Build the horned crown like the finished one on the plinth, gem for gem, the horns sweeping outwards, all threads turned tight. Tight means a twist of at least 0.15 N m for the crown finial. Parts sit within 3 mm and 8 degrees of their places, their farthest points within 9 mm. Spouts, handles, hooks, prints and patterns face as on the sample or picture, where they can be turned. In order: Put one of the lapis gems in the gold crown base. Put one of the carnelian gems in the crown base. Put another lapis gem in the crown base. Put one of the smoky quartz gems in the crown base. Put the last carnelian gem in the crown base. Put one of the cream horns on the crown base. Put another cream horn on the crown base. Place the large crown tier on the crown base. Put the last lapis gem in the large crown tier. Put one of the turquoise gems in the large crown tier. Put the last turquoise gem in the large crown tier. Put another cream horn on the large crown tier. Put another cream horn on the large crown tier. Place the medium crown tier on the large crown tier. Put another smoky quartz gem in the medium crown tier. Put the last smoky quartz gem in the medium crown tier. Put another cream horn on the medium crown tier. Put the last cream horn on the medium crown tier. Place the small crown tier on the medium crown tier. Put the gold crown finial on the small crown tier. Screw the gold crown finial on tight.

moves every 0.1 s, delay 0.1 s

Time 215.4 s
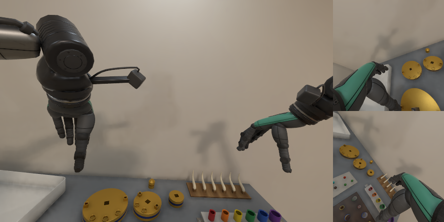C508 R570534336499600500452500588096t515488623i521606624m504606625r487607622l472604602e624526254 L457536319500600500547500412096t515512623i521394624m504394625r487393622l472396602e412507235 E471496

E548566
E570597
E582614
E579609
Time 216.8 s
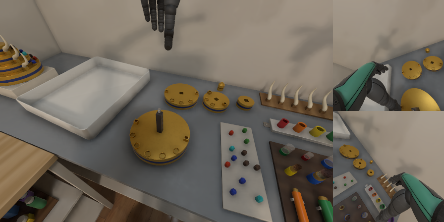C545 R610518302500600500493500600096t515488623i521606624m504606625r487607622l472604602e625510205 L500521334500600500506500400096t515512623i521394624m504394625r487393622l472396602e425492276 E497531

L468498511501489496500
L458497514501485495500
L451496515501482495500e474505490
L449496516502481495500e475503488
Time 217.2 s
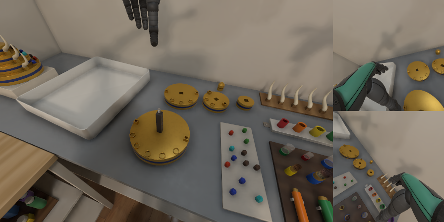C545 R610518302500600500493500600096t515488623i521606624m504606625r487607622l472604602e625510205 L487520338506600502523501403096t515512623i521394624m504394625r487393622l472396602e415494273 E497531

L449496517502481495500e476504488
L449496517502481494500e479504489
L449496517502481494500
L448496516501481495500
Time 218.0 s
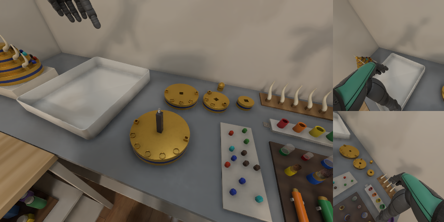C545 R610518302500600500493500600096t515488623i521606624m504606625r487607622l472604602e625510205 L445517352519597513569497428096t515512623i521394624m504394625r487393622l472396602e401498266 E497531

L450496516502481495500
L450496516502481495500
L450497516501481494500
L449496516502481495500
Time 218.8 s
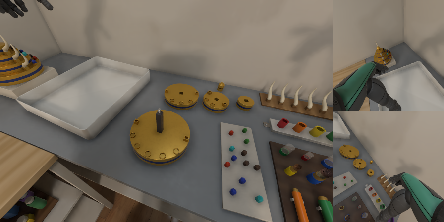C545 R610518302500600500493500600096t515488623i521606624m504606625r487607622l472604602e625510205 L404514365523593529595485472096t515512623i521394624m504394625r487393622l472396602e403499268 E497531

L465497512502486497500
L476499508501490498500
L488499504
hold
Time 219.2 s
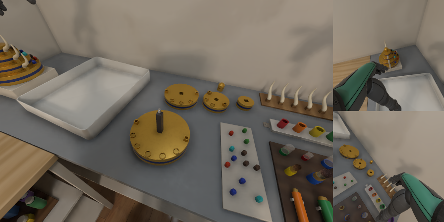C545 R610518302500600500493500600096t515488623i521606624m504606625r487607622l472604602e625510205 L391514370522591534597480489096t515512623i521394624m504394625r487393622l472396602e409499272 E497531

hold
hold
hold
hold
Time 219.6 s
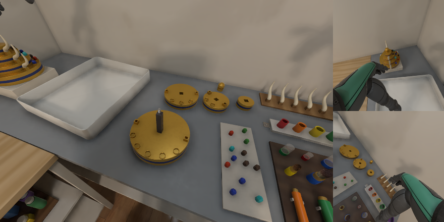C545 R610518302500600500493500600096t515488623i521606624m504606625r487607622l472604602e625510205 L391513370522591534598481489096t515512623i521394624m504394625r487393622l472396602e409499272 E497531

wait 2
Ri501500500r500492501l500499501
Ri502500500m501500500r500462496l502480507
Rm502500500r502437471l505448498
Ri502500500m502500500r502446450l507437471
Rr502473451l505458452
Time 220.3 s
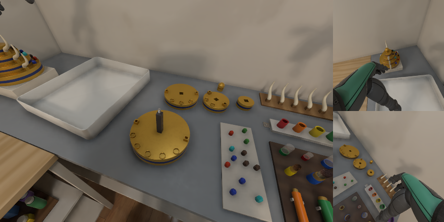C545 R610518302500600500493500600096t515488623i523605624m505606625r487567616l474581609e625510205 L391513370522591534598481489096t515512623i521394624m504394625r487393622l472396602e409499272 E497531

Rr501495472l502487461
Rl500500484
Rr500500497l501500498
R497503499500497500500t500505501i500492501m500494500l501500497 L501501499500503501500
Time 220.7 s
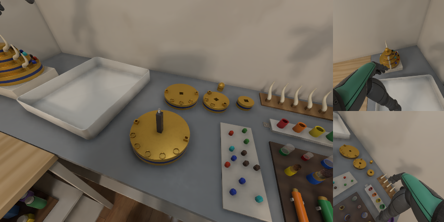C545 R610518302500600500493500600096t515488623i524605624m506606625r490540567l478539562e625510205 L391513370522591534598481489096t515512623i521394624m504394625r487393622l472396602e409499272 E497531

R491509497500492500500t500511501i500486501m500489500 L504504495500509502500
R485515494500487500500t500511501i500486500m500488500l500501498 L506506492501514503500
R480519492500483500500t500513500i500489500m500488500 L507508489501518504500
R478522491500480500500t500512500i500488500m500488500 L508508488500520505500
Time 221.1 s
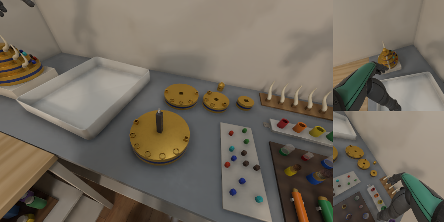C545 R607522301500600500484500599082t515497624i524592625m506596625r490540566l479539560e625512204 L392515368523592532596484479096t515512623i521394624m504394625r487393622l472396602e403501269 E497531

R477523491500479500500t500513500i500487500m500488500 L509510488500520505500e477507481
R478523492500479500500t500513500i500488500m500488500 L509509489500520504500
R478523492500480501500t500511500i500488500m500488500 L509509489500520504500
R477523491500480501500t500510500i500489500m500488500 L509509489500520505500
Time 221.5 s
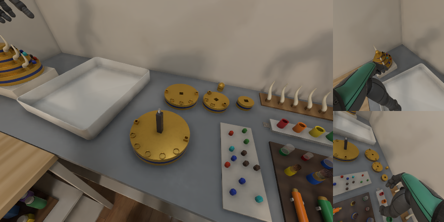C545 R598531298500600501457500590052t515512624i524577625m506582625r490540566l479539560e625515201 L396519364524593526588490453096t515512623i521394624m504394625r487393622l472396602e393504261 E497531

R477523491500480500500t500509500i500495500m500488500 L509510489500520505500
R477523491500480500500t500509500i500496500m500495500 L509509488500520504500
R478523492500480500500t500503500m500496500 L509509488500520504500
R478523492500479500500t500503500 L509509489501520505500
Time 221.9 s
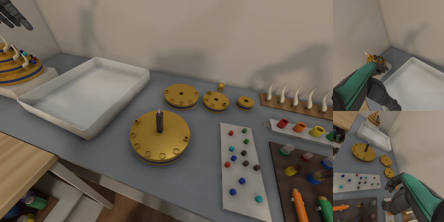C545 R587542294500600501431499572028t515525624i524567625m506568625r490540566l479539560e626518201 L400523358524595518569496428096t515512623i521394624m504394625r487393622l472396602e386509254 E497531

R477523492500479500500t500504499i499497499m500496499l500500499 L509510489501520505500
R477523491499480501500t500502500i499500500m500499500 L509509489500520504500
R477523491499480501500i500501500 L509509489500520504500e493503488
R477523491500480500500l501500500 L509509489500520504500e493504488
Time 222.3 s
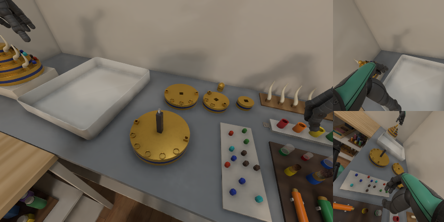C545 R579550291500600500415499552022t515528624i523565625m506565625r490540566l478539559e626520203 L403527354522597513549501413096t515512623i521394624m504394625r487393622l472396602e383512250 E497531

R477523492500480500500 L510509488500520505500
R478522492500480500500 L510509488500520505500
R479522492500481500500 L510510489500520505500
R479522492500481500500 L509510489500520504500
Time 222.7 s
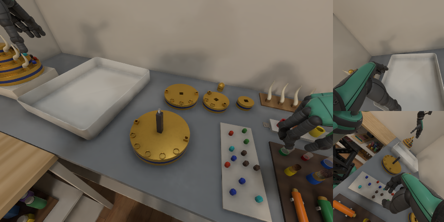C545 R569561287500600500403499523024t515527624i524567625m506566625r490540566l479539559e628521210 L408531349517598507519504402096t515512623i521394624m504394625r487393622l472396602e380515245 E497531

R479522492500481500500 L509509489500520504500
R479523492500481500500 L509509488500520505500
R478525492500481500500 L510509488500520505500
R478528492500481500500 L510509488500520505500
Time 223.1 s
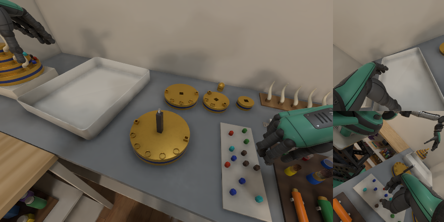C545 R562569284500600500400500500024t515527624i524567625m506566625r490540566l479539559e629523217 L411535345513599503494504400096t515512623i521394624m504394625r487393622l472396602e379517243 E497531

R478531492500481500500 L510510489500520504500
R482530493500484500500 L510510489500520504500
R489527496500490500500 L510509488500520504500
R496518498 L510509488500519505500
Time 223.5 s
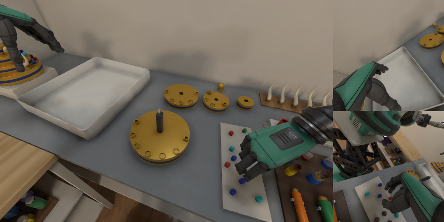C545 R553581281500600500403500474024t515527624i524567625m506566625r490540566l479539559e630527228 L415539340506600501466503406096t515512623i521394624m504394625r487393622l472396602e378519242 E497531

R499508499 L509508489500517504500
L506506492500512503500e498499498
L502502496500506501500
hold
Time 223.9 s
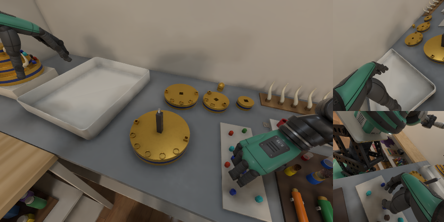C545 R552586280500600500404500471024t515527624i524567625m506566625r490540566l479539559e630528230 L418543336501600500445500416096t515512623i521394624m504394625r487393622l472396602e378520242 E497531

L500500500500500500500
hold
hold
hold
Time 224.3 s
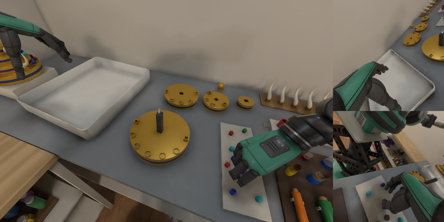C545 R552586280500600500404500471024t515527624i524567625m506566625r490540566l479539559e630528230 L418543336500600500444500417096t515512623i521394624m504394625r487393622l472396602e378520241 E497531

R505499507
R509498514500499501500
R510500517
R508502515
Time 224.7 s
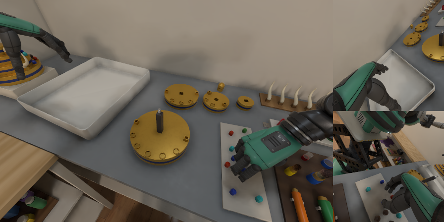C545 R555585285499600500405499470024t515527624i524567625m506566625r490540566l479539559e630529232 L418543336500600500444500417096t515512623i521394624m504394625r487393622l472396602e378520241 E497531

R505502509
hold
hold
hold
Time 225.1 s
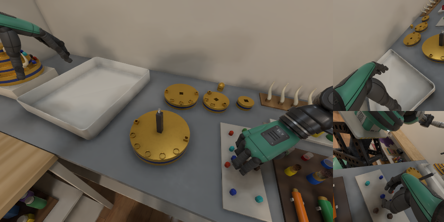C545 R556586287499600500405499470024t515527624i524567625m506566625r490540566l479539559e629529233 L418543336500600500444500417096t515512623i521394624m504394625r487393622l472396602e378520241 E497531

hold
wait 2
R500505500
R500510500t500503500i500497500m500497500
R499513500500501499500t500505500i500495500m500495500
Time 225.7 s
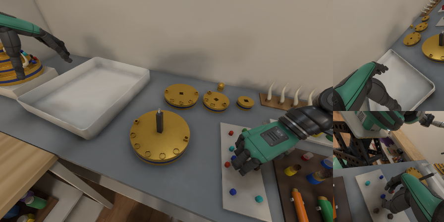C545 R556587287499600500405499470024t515527624i524567625m506566625r490540566l479539559e629530233 L418543336500600500444500417096t515512623i521394624m504394625r487393622l472396602e378520242 E497531

R500512500t500505500m500495500
R500507499t500505500i500495500m500495500
Rt500504500i500495500m500495500
R500500500t500504500i500495500m500495500
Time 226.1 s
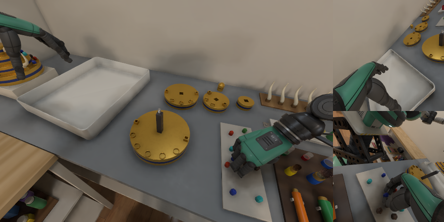C545 R556591287500600500404500471012t515533624i524561625m506560626r490540566l479539559e629530234 L418543336500600500444500417096t515512623i521394624m504394625r487393622l472396602e378520241 E497531

R500500500t500505500i500495500m500495500
Rt499500500i500495500
Rt500503499i500498499m500498499
Rt500508497i499497498m500497497r500501498l500500499
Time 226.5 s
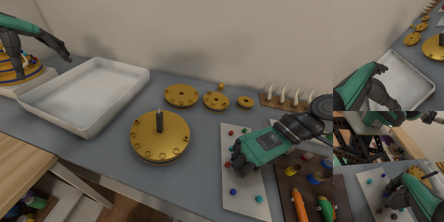C545 R556591287500600500404500471007t515534625i524556626m506556626r490540566l479539559e629530234 L418543336500600500444500417096t515512623i521394624m504394625r487393622l472396602e378520242 E497531

Rt501514495i499497498m500496497r500500497l500500497
hold
R500495500t501511497i499495499m500494498r500500497l501501497
R499486500t501510497i498494498r500500497
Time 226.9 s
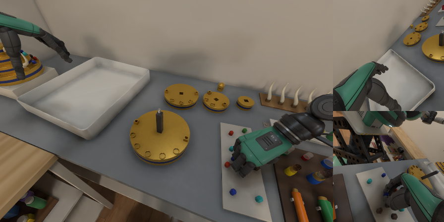C545 R556591287500600500404500471005t515537624i524557625m506556625r490540563l479540556e629530234 L418543336500600500444500417096t515512623i521394624m504394625r487393622l472396602e378520241 E497531

R491476502l501501498
R478470505r500500497l500500498
R463472509
R451480512r500501497l500500498
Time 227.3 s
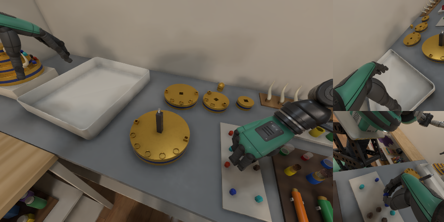C545 R550581289500600500404500471005t515537624i523557625m506556626r490540560l479540554e629531236 L418542336500600500444500417096t515512623i521394624m504394625r487393622l472396602e378520242 E497531

R444487514e482514554
R443490513
R448490512i499494498r500501498l500501498
R457492509501500501500
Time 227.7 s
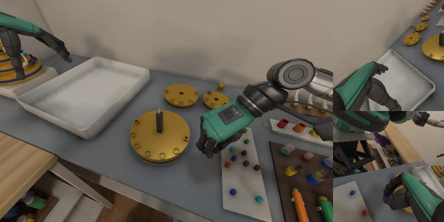C545 R528576293500600499404500471005t515537624i523557625m506556626r490541558l478540552e622536257 L418543336500600500444500417096t515512623i521394624m504394625r487393622l472396602e378520241 E497531

R462496509
R461501509r500502499
R465508508
R478515505e485504515
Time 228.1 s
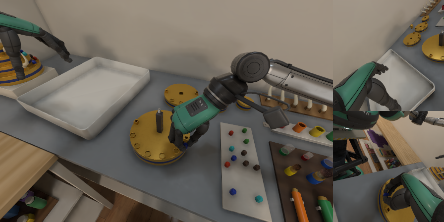C545 R512575297500600500404500470005t515537624i524557625m506556626r490542556l478541551e611539272 L418542336500600500444500417096t515512623i521394624m504394625r487393622l472396602e378520242 E497531

R491515502
R499508500
hold
hold
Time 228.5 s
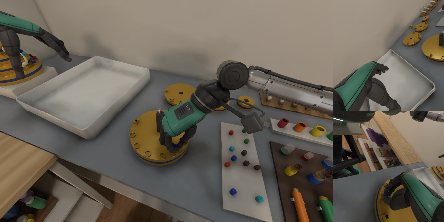C545 R508579298500600500404500471005t515537624i524557625m506556626r490543556l478541551e607541276 L418542336500600500444500417096t515512623i521394624m504394625r487393622l472396602e378519241 E497531

hold
hold
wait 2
R501504500
R502508500
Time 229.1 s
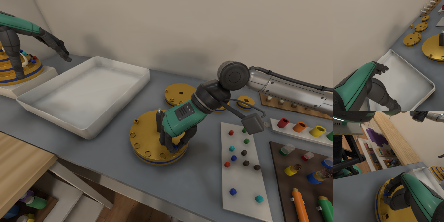C545 R508580298499600500404500471005t515537624i524557625m506556626r490543556l478541551e607541275 L418542336500600500444500417096t515512623i521394624m504394625r487393622l472396602e378519241 E497531

R502510500
R501508500t501508498i499496499m499495498
Rt500503499i500499499m500498499
R500502500t500499500i500501500m500501500
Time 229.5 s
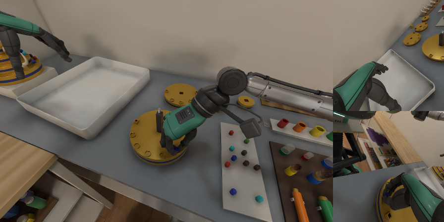C545 R509582298499600501404499471005t516536624i524557625m506555625r490543556l478541551e607542275 L418542336500600500444500417096t515512623i521394624m504394625r487393622l472396602e378520242 E497531

R500501500t500499500i500502500m500502501
Rt500499500i500502500m500503501
Rt500498500i500503500m500504501
Rt500496500i500504500m501507501
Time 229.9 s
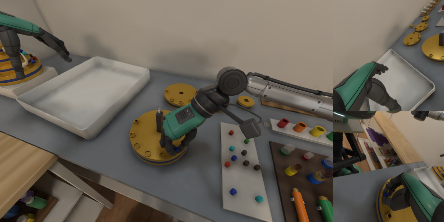C545 R509582298499600501404499471009t516534625i524559625m506556625r490543556l478541551e607542275 L418542336500600500444500417096t515512623i521394624m504394625r487393622l472396602e378519241 E497531

Rm501507501
Rt500499500m501507501
Rm500506501
R500497500m500501500r500499502l501498502
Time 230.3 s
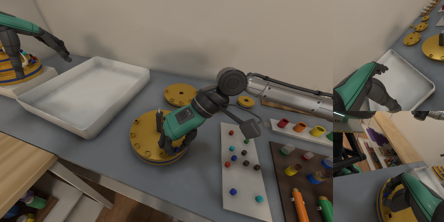C545 R509583298499600500404500471017t515531625i524563625m507564626r490543556l478541551e607542275 L418542336500600500444500417096t515512623i521394624m504394625r487393622l472396602e378519241 E497531

R500491499i500499500m499499500r500498506l501498505
R500489499t499504500i500495500m500494500r500498510l501498509
R500492500
Rt500502500i500499500m500499500l500500504
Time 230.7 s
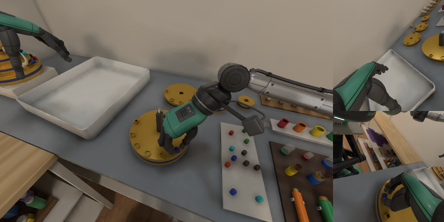C545 R509580298499600500404500471010t515534625i524559626m507560626r490540565l479539559e607541275 L418542336500600500444500417096t515512623i521394624m504394625r487393622l472396602e378519241 E497531

Rt501506498i499497499m499497498r499500500l500501500
Rt500501500i500499500m500499500r500499500l500501500
Rt500504499i500497499m500497499l500500499
R500500499t500499501i500499501m500499501r500500501l500500501
Rt500501500i500499500m500499500
Rt500504498i500498499m500498499r500501499l500500499
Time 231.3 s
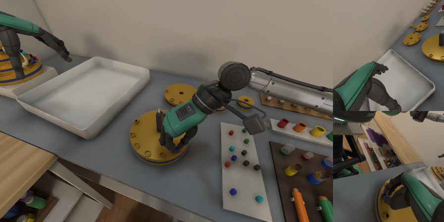C545 R509580298499600500404500471004t515538624i524557625m506557625r490540566l478539559e607541275 L418542336500600500444500417096t515512623i521394624m504394625r487393622l472396602e378519241 E497531

Rt500501500i500499500m500499500r500501500l501500500
Rt500503499i500498499m500498499r500500499l501500499
R500500500t500504499i499497499m500498499r500500498l500500498
Rr500500497l500500497
R500502500i500499500r500500497
R500504500r500500497l500500498
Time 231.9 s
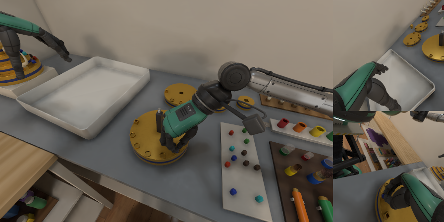C545 R509580298499600500404499471000t515542623i523553624m506555624r490541563l479539557e607541275 L418542336500600500444500417096t515512623i521394624m504394625r487393622l472396602e378519241 E497531

R500507500l500501498
R501510500i500499500r500501498
Rt500501500r500500499
R501503499t500501500i500501500m500500501r500500501l500499501
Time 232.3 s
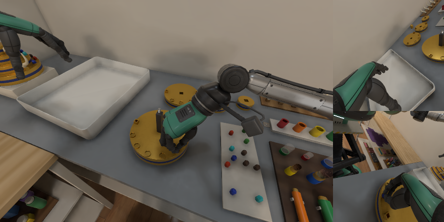C545 R509581298499600501404499471000t516541623i523553624m506555623r490541561l478540555e607542275 L418542336500600500444500417096t515512623i521394624m504394625r487393622l472396602e378520242 E497531

R501495500t500499500m500501501l500499501
R501483500t500498500i500502500m500502500
R512477498t500499500i500501500m500501500
R530483494t500492501i500508501m500507501r500500502l500500502
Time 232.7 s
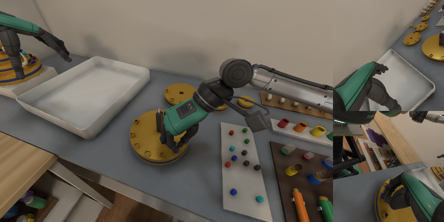C546 R510575297499600500404499471000t515540623i523555624m506556624r490541562l478540556e608540274 L418542335500600500444500417096t515512623i521394624m504394625r487393622l472396602e378519241 E497531

R546495491t500489501i500511501m500509501
R553505490t500489501m500508501r500500502e534490455
R551509491r500500502l501500502
R543509492i500502500m500502500r500500502
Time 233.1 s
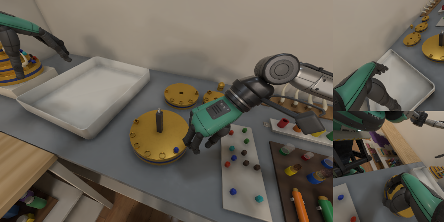C546 R530576294499600501404499471021t515529624i523565625m506565625r490541564l478539558e621536258 L418542335500600500444500417096t515512623i521394624m504394625r487393622l472396602e378519241 E497531

R537510493t500498500m500501500
R535514493r500500501
R529517494
R519519496
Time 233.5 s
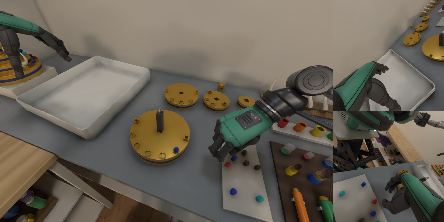C546 R544581292499600501404499471024t515527624i523566625m506566625r490541566l479539559e627534245 L418542335500600500444500417096t515512623i521394624m504394625r487393622l472396602e378519241 E497531

R508515498
R502508500
hold
R500500500
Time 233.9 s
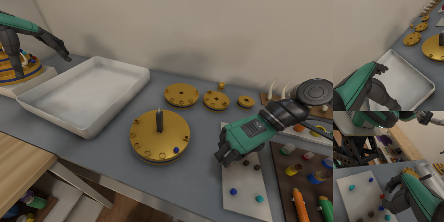C546 R546585291499600501404500471024t515527624i523566625m506566625r490541566l479539559e627534243 L418542335500600500444500417096t515512623i521394624m504394625r487393622l472396602e378519241 E497531

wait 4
R500505500499500500500
R500511500t500502500i500498500m500498500
R500514499t500504500i500495500m500496500
R500512499m500496500
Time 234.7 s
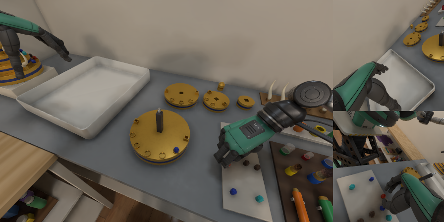C546 R546587291499600500404499471023t515528624i523566625m506566625r490541566l479539559e627534244 L418542335500600500444500417096t515512623i521394624m504394625r487393622l472396602e378519241 E497531

R500507499t500503500i500495500m500496500
R500503500t500503500i500495500m500496500
Ri500495500m500495500
Rt500503500i500495500m500495500
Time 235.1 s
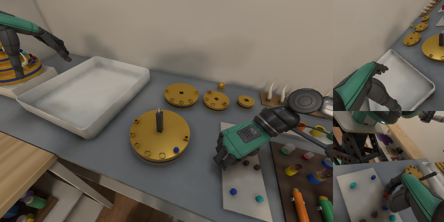C546 R546591291499600500404499471012t516532624i524559625m506560625r490541566l479539559e627535244 L418542335500600500444500417096t515512623i521394624m504394625r487393622l472396602e378519241 E497531

Rt499503500i500495500m500495500
Rt499501500i500494500m500495500
Ri500499499m500499499
Rt501506498i499498498m500498498r500500499l500500499
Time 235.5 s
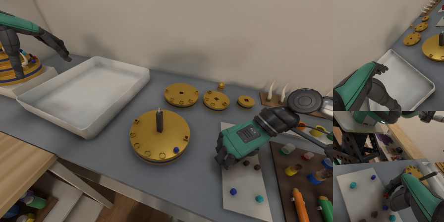C546 R546591291499600500404499471007t515533625i524554626m506555626r490541566l479539559e627535244 L418542335500600500444500417096t515512623i521394624m504394625r487393622l472396602e378519241 E497531

Rt502512496i499498498m500497497r500500497l500500497
R500495500t502512496i499496498
R499486500m499495498r500500497
R491477500t500509497i499495498r500500497l501501498
